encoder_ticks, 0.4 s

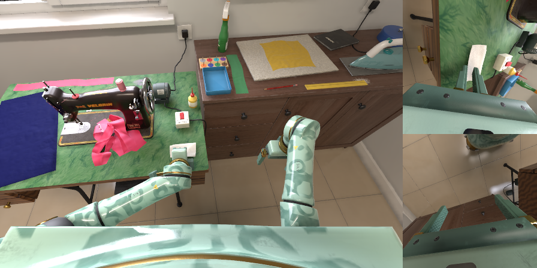R joints 10 -7 13 97 128 126 122, 385 -277 803, 0 0 -100, 0 100 0, 110. L joints 16 17 -61 95 5 -83 4, 407 74 791, 64 4 -76, 76 4 64, 13. Torso joints 412. Base. Head 0 58. Camera 111 0 1435, 53 0 -85, 0 -100 0
2158,1970,2199,3149,3500,3478,3431,110,2226,2240,1353,3133,2101,1104,2099,13,412,0,0,2048,2049,2708

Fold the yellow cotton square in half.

2158,1970,2199,3150,3500,3478,3431,110,2216,2243,1355,3150,2099,1090,2101,13,412,0,0,2048,2048,2706
